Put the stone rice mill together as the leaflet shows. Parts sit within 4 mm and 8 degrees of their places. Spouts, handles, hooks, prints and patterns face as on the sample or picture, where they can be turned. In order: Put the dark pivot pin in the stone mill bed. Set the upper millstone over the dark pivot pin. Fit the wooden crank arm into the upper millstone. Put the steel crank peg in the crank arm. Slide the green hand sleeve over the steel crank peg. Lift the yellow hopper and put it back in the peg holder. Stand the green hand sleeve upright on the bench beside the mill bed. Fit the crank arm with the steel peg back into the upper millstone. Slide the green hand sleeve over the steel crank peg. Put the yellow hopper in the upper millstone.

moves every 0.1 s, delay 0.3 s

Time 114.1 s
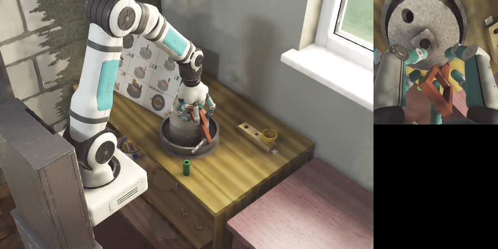C541 R503764563509599508568500426057t500464647i535489647m522530647r478530647l464489647e450632500

Rt500511500i488503500m493490500r508490500l512504500
Rt500511500i488503500m493490500r504495500l512503500
Rt500504500i494502500m500501499r500502499l506502500
Rt500499499i494502499r500503498l506502499
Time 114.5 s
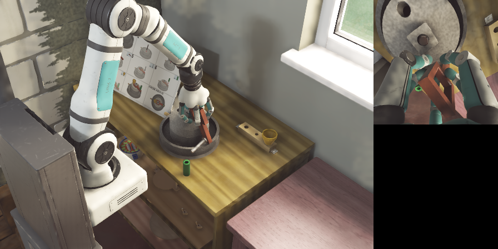C541 R504765561510599509568500427028t500480647i520494647m514518648r485518648l479494647e451632500

Rt500506496i493502495m491491494r510490494l507502495
Rt500512494i485504491m486484491r514483491l515504491
Rt500517492i480506486m483479487r517479487l521506486
Rt500513493m483485488r517485489
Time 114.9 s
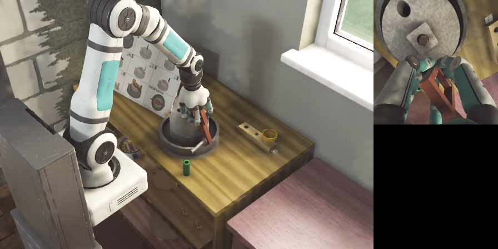C541 R504765561510599509568500427024t500484646i514496647m514517647r485517647l486496647e451632500

Rt500514491i477505483m481485485r519486486l524504483
R500496498t500517488i471504478m477484481r522484482l530503477
R501492497i470504478m476484481r523483481l531503477
R502488496r524483481l529502479
